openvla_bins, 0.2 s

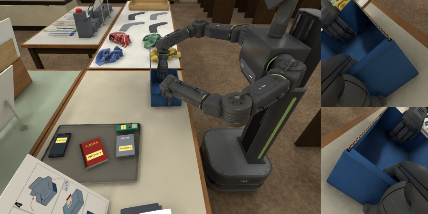R 29 -177 1162, 3 71 71, -5 71 -71, 25, tips 12 28 104, 18 65 105, 3 67 105, -11 68 102, -23 66 92. L 44 -17 988, 0 79 61, 10 61 -79, 5, tips 14 -29 104, 18 -45 103, 4 -47 103, -10 -47 102, -23 -48 91. Base. Camera 642, 1 -76 -65

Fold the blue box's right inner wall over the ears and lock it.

128 126 127 134 128 128 147 128 114 128 128 135 128 128 134 128 128 133 128 128 132 128 128 128 128 128 128 128 0 128 128 128 128 128 128 128 128 128 128 128 128 128 128 128 128 128 128
